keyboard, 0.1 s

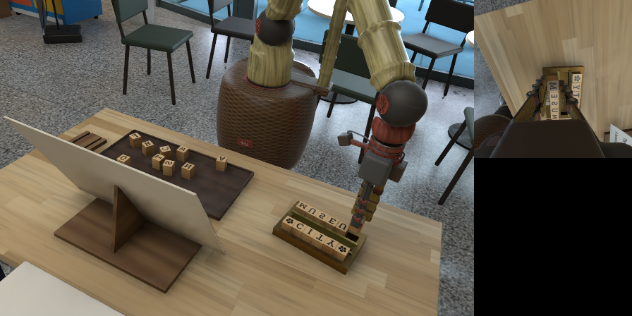R 316 574 602, 0 100 1, -58 1 -81, 25. Base. Camera 668, 4 59 81, 100 -7 0

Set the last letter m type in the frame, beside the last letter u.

> f1 x25
